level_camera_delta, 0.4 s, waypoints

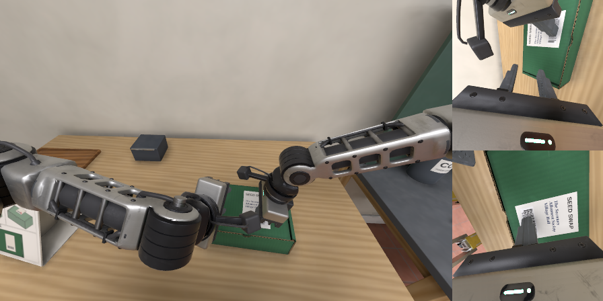R 81 429 248, -26 96 4, 14 0 99, 0. L -7 343 244, 28 66 69, -25 75 -61, 40. Base. Camera 524, 0 62 78, 100 0 0

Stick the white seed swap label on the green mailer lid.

R506478500499500500501 L477490518500500500500 B500500500
